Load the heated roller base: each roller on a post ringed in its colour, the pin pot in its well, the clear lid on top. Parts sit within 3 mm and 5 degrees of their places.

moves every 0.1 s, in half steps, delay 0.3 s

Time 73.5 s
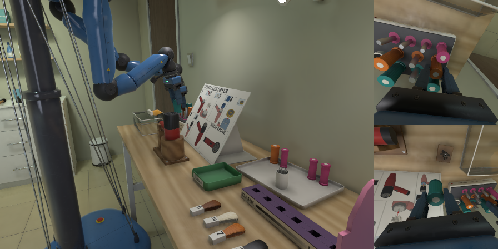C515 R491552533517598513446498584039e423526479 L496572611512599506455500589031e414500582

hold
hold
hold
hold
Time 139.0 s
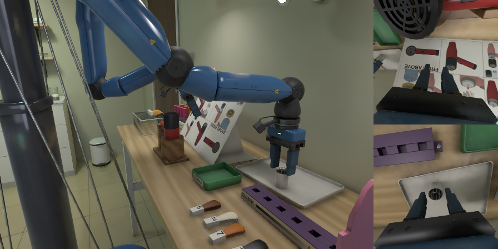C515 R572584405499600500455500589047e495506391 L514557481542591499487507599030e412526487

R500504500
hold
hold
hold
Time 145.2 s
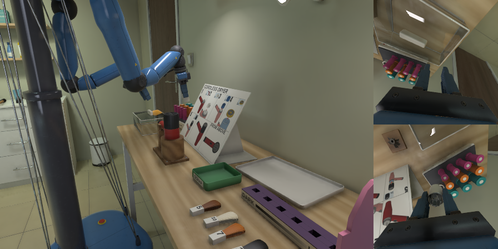C515 R502549569516598512488490599035e448521501 L443556601537591521439507579030e352526555

R523514514499534507500
R523516514500536506500
R524516512500536506500
R523518511500534508500
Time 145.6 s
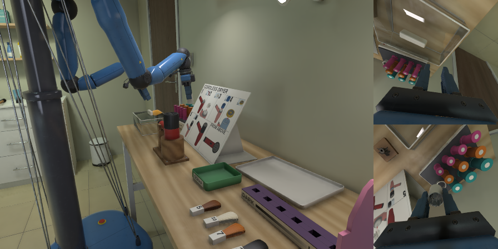C515 R508552571513599507515491598035e452518506 L443556601537591521439507579030e352526555

R520518511500534508500
R520520511500534506500
R519522510500534506500
R516524510499534507500
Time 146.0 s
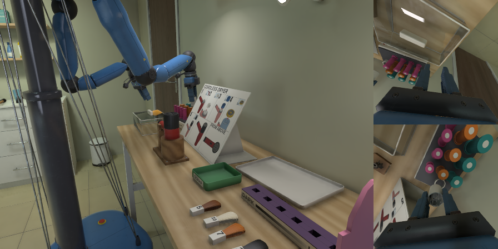C515 R513557574508600504542493591035e457515511 L443557601537591521439507579030e352526555

R514526508499534507500
R511528506500536506500
R507530504500534506500
R503532503499522504500
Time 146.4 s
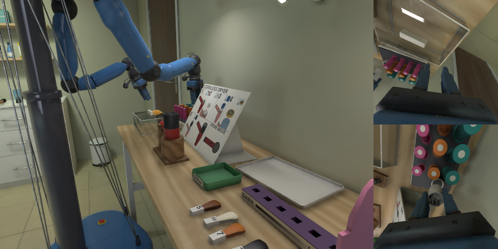C515 R517562577504600501565497576035e462511515 L443556601537591521439507579030e352526555

R501530501499512501500
R500518500
hold
hold
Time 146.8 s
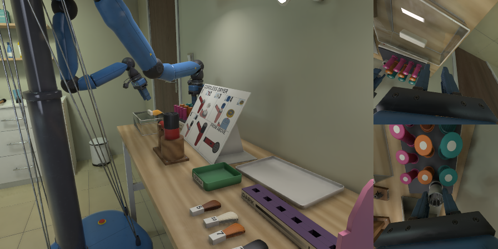C515 R518568577500600500579500562035e465508518 L443557601537591521439507579030e352526555

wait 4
R500498497
hold
hold
R500500500
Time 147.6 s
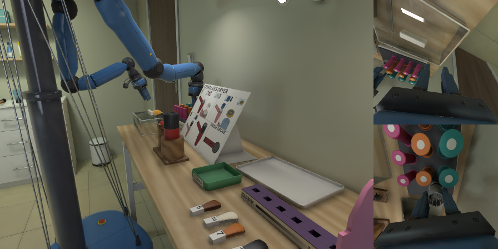C515 R518571577500600499580500560035e465508518 L443557601537591521439507579030e352526555

R500504500501500501500
R500510500503500500500
R501514499503500500500
R501514499
R500514500
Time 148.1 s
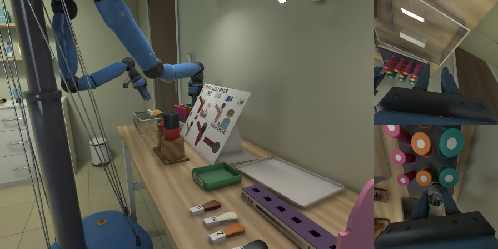C515 R518571577499600500580501560035e466508518 L443557601537591521439507579030e352526555

R500514500
R500514500
R500512500
R500506500
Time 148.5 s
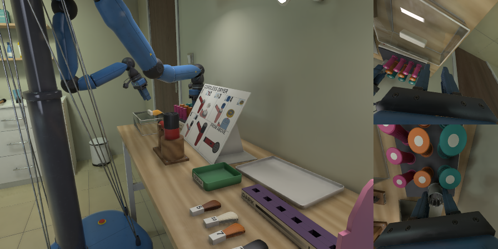C515 R518574577499600501580500560035e466508517 L443557601537591521439507579030e352526555

hold
hold
hold
R499500499500500500510
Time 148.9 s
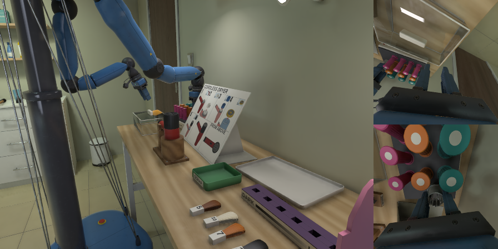C515 R519577577500600501580500560035e466508517 L443557601537591521439507579030e352526555

R499500499500500500506
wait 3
R500500500
hold
hold
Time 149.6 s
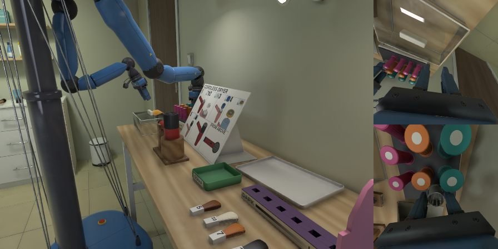C515 R518577577500600501580500560045e466508517 L443557601537591521439507579030e352526555

R500480500 L496498516
R500460500500500500503 L492494534
R500450500 L489492554
R494448500500502500500 L485490569
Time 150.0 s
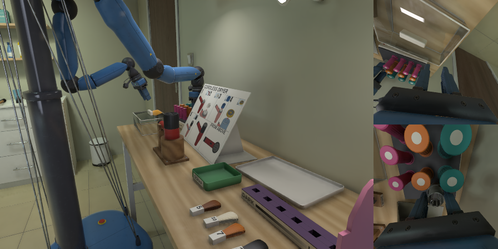C515 R518577577499600501580500560041e466508517 L443557601537591521439507579030e352526555

R476458502500504500500 L481488582
R453474502500506500500 L480488587
R426488504499508501500 L483488581
R407496504499508501500 L484488571
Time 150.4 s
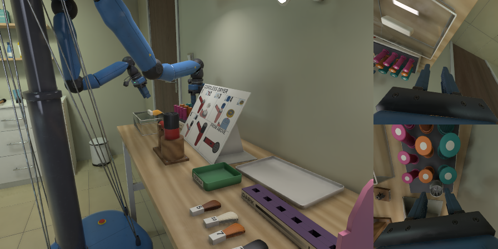C515 R517566577500600502581499559044e465509516 L440555614537591520439507579030e357526557

R398500504500510500500 L488490552
R398500504500510500500 L492494534
R397500503499510501500 L496498516
R397500503499510501500
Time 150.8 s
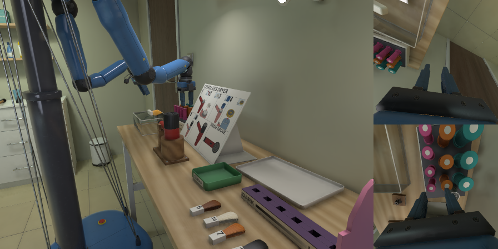C515 R500563578500600501584499554044e456514513 L437552632537591520439508579030e363526563

R398500504500510500500
R397500505500510500500
R397500505499510501500
R402500505500510503500
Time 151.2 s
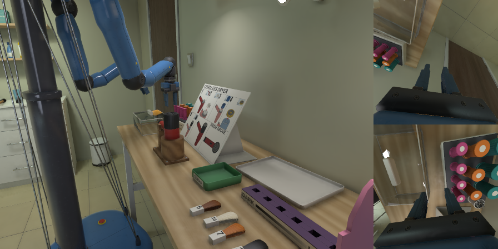C515 R480563579500600501588499548044e445519508 L436552635537591520439507579030e365525566

R419502505501508501500
R439508502500506500500
R466514500
R487518499
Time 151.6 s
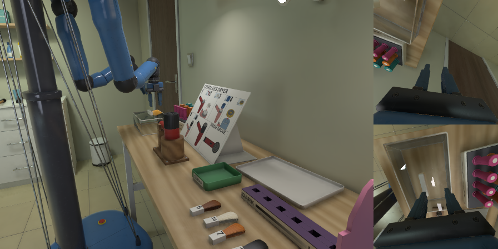C515 R455563580500600501591499540044e437522504 L436552635537591521439507579030e365525566

R497514500
hold
hold
hold
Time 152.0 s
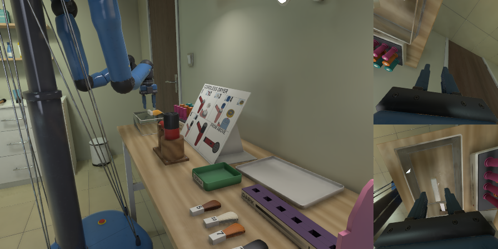C515 R448566580501600501592499539044e434522503 L436552635537591521439507579030e365525566

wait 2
L501498499
hold
L501500499
hold
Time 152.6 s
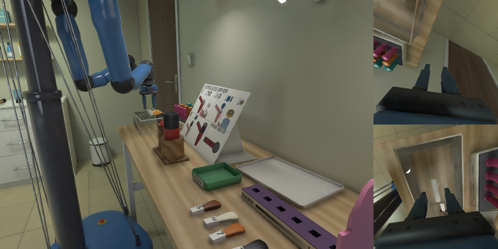C515 R448567580500600501592499539044e434522503 L436552635537591521439507579030e365525566

L499500499
R500500500
R501508501
R501518504
R500528503
R500532500500500500464
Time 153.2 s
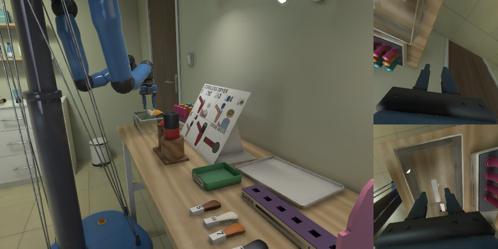C515 R448567581500600501592499539044e434522503 L436552634537591521439507579030e365526566

R500524500
R500514500
hold
hold
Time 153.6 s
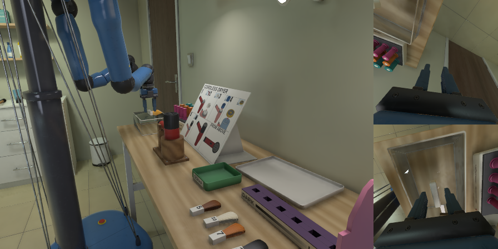C515 R449573581500600500592499539044e434522503 L436552634537591521439507579030e365526566

hold
hold
hold
hold
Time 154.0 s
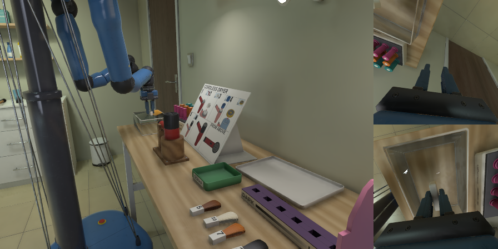C515 R449574581500600501592499539016e434522502 L436552634537591521439507579030e365525566

R500478500
R503456500
R507430501
R514412503
R523412508508498497500
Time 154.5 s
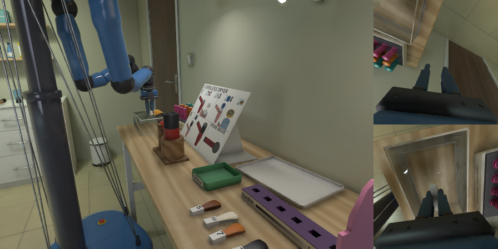C515 R449573581500600501592499539016e434522502 L436552634537591521439507579030e365526566

R530424512520498491500
R538436515528498488500
R547444518531498485500
R562448522531498485500
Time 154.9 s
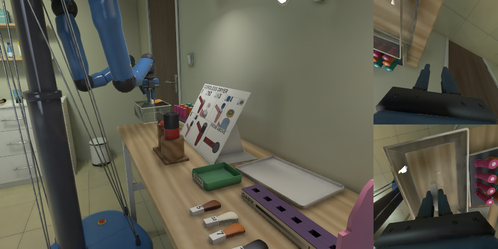C515 R452556582501600504592497539016e435521505 L436552634537591521439507579030e365525566

R578452523530498487500
R591464524520498491500
R599478524507498496500
R602488521493498501500
